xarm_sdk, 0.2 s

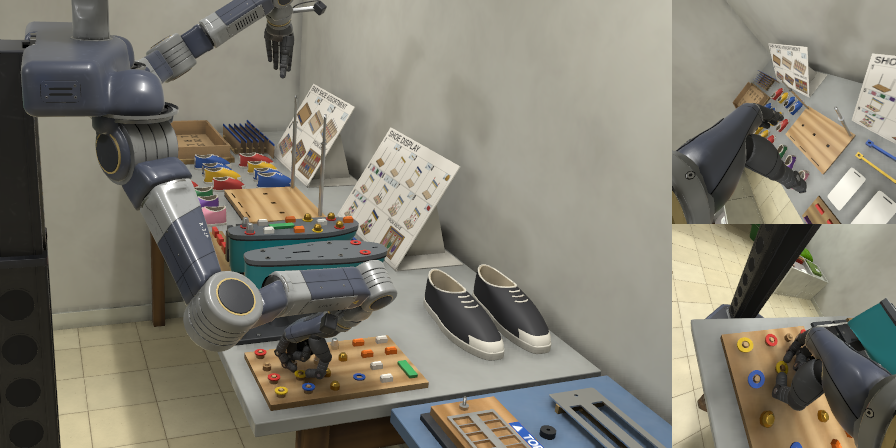R 360 -237 6, -2 3 -100, -69 72 4, 8, tips 17 30 107, 18 62 108, 7 43 68, -10 40 61, -21 40 55. L 539 559 429, -1 0 -100, -34 -94 0, 96, tips 15 12 123, 21 -106 124, 4 -106 125, -13 -107 122, -28 -104 102. Base. Camera -42 -1451 753, 33 88 -33, 94 -33 6
right.set_servo_cartesian([359.9, -236.7, 6.0, 177.9, 0.1, -136.5])
right.set_gripper_position(72)
right.move_thumb(17.4, 29.6, 107.0)
right.move_index(17.8, 62.1, 108.4)
right.move_middle(6.6, 43.3, 68.4)
right.move_ring(-10.1, 39.8, 61.3)
right.move_little(-21.3, 39.7, 55.4)
left.set_servo_cartesian([539.3, 558.6, 428.8, 179.8, 0.2, -20.2])
left.set_gripper_position(850)
left.move_thumb(15.1, 12.0, 123.1)
left.move_index(21.1, -105.7, 124.2)
left.move_middle(4.0, -106.2, 125.3)
left.move_ring(-12.5, -106.9, 121.5)
left.move_little(-28.1, -104.4, 102.2)
base.move(0.0, 0.0, 0.0)

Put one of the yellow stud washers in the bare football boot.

right.set_servo_cartesian([359.9, -236.6, 6.9, 177.9, 0.1, -136.5])
right.set_gripper_position(0)
right.move_thumb(17.4, 32.1, 105.7)
right.move_index(18.7, 58.0, 106.3)
right.move_middle(6.6, 44.3, 66.9)
right.move_ring(-10.1, 40.8, 60.5)
right.move_little(-20.9, 39.7, 55.0)
left.set_servo_cartesian([539.5, 558.5, 428.8, 179.7, 0.2, -20.2])
